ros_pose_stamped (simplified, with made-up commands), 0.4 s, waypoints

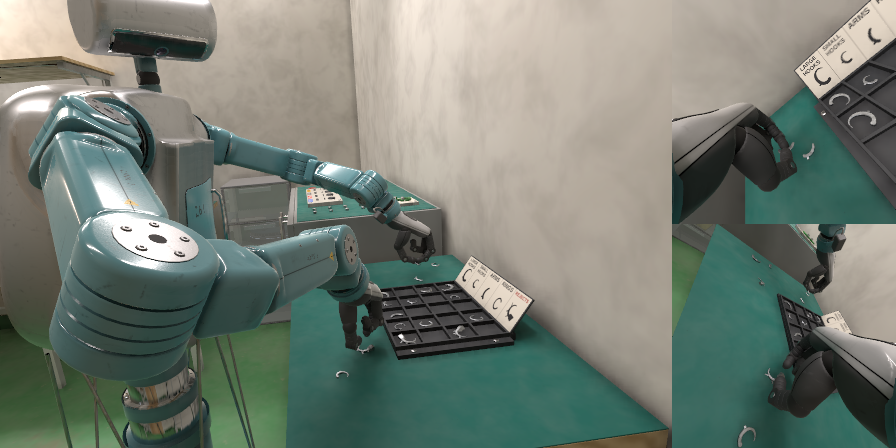R 414 -167 19, 0 0 -100, 61 79 0, 7, tips 18 31 107, 18 63 108, 7 43 74. L 596 138 34, 0 0 -100, -100 -9 0, 0, tips 18 -38 106, 20 -52 108, 7 -45 64. Base. Camera 338 -770 372, 7 97 -23, 99 -9 -8
right_pose: {position: {x: 0.4142, y: -0.1673, z: 0.0185}, orientation: {x: -0.323, y: -0.946, z: -0.002, w: 0.001}}
right_gripper: {position: 0.0071}
right_thumb: {thumb_x: 0.0176, thumb_y: 0.0310, thumb_z: 0.1068}
right_index: {index_x: 0.0177, index_y: 0.0630, index_z: 0.1076}
right_middle: {middle_x: 0.0066, middle_y: 0.0431, middle_z: 0.0735}
left_pose: {position: {x: 0.5956, y: 0.1376, z: 0.0336}, orientation: {x: 0.738, y: -0.674, z: -0.001, w: 0.001}}
left_gripper: {position: 0.0000}
left_thumb: {thumb_x: 0.0179, thumb_y: -0.0378, thumb_z: 0.1065}
left_index: {index_x: 0.0195, index_y: -0.0521, index_z: 0.1083}
left_middle: {middle_x: 0.0067, middle_y: -0.0449, middle_z: 0.0642}
base: {forward: 0.0000, left: 0.0000, turn_left: 0.000}

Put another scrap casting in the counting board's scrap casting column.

right_pose: {position: {x: 0.4128, y: -0.1658, z: -0.0006}, orientation: {x: -0.323, y: -0.946, z: -0.002, w: 0.001}}
right_gripper: {position: 0.0070}
right_thumb: {thumb_x: 0.0176, thumb_y: 0.0312, thumb_z: 0.1067}
right_index: {index_x: 0.0183, index_y: 0.0628, index_z: 0.1075}
right_middle: {middle_x: 0.0066, middle_y: 0.0432, middle_z: 0.0737}
left_pose: {position: {x: 0.5878, y: 0.0401, z: 0.0354}, orientation: {x: 0.766, y: -0.643, z: -0.001, w: 0.001}}
left_thumb: {thumb_x: 0.0179, thumb_y: -0.0410, thumb_z: 0.1051}
left_index: {index_x: 0.0201, index_y: -0.0484, index_z: 0.1062}
left_middle: {middle_x: 0.0067, middle_y: -0.0449, middle_z: 0.0628}
base: {forward: 0.0000, left: 0.0002, turn_left: 0.000}
